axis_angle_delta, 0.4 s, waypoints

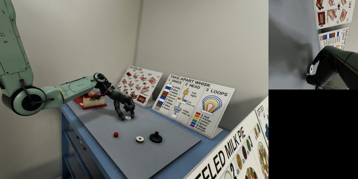R 603 -35 31, -4 -71 -70, 100 -5 -1, 28, tips 19 23 149, 19 88 150, 8 52 90, -13 48 80. Base. Camera 123 -541 370, 68 69 -25, 73 -68 13

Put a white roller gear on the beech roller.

position: 0.0 0.0 -0.3; rotation: 0.63 -0.69 0.34 0.2; gripper: 2.2; thumb: 0.0 0.5 0.0; index: 0.0 -0.4 0.0; middle: 0.0 0.0 0.0; ring: 0.0 0.0 0.1
base: 0.0 0.0 0.0
